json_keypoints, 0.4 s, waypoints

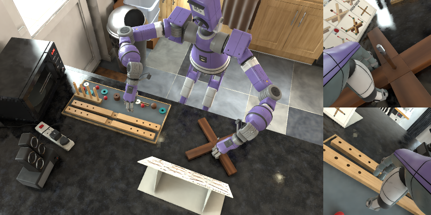R 564 -200 96, 0 1 -100, 98 19 0, 51, tips 15 14 125, 24 81 126, 6 79 126, -10 41 66. L 544 343 18, -4 -4 -100, -77 64 1, 45, tips 15 -16 124, 21 -76 126, 4 -76 125, -12 -75 122. Base. Camera 1248 362 1345, -50 -27 -82, -49 87 1
{"right": {"points": [563.9, -200.8, 215.8, 529.0, -206.5, 95.7, 599.3, -193.1, 96.0], "thumb": [14.9, 13.6, 124.6], "index": [24.1, 80.9, 125.8], "middle": [6.0, 79.3, 125.6], "ring": [-10.1, 40.7, 65.8]}, "left": {"points": [548.5, 346.7, 137.8, 519.0, 363.1, 18.1, 569.1, 321.9, 17.8], "thumb": [15.4, -16.1, 124.1], "index": [21.0, -75.8, 125.5], "middle": [4.0, -76.0, 125.3], "ring": [-12.2, -75.4, 122.2]}, "base": [0.0, 0.0, 0.000]}

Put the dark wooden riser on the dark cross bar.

{"right": {"points": [563.2, -201.1, 216.0, 532.8, -206.1, 95.8, 594.7, -194.4, 96.2], "thumb": [15.4, 17.9, 124.1], "index": [23.6, 78.1, 125.3], "middle": [6.1, 77.1, 125.1], "ring": [-10.1, 39.7, 65.8]}, "left": {"points": [548.6, 346.9, 138.2, 512.8, 368.3, 18.6, 575.3, 316.8, 18.1], "thumb": [15.4, -8.1, 124.1], "index": [21.0, -84.3, 125.5], "middle": [4.0, -84.5, 125.3], "ring": [-12.2, -84.9, 121.2]}, "base": [0.0, -0.1, 0.000]}
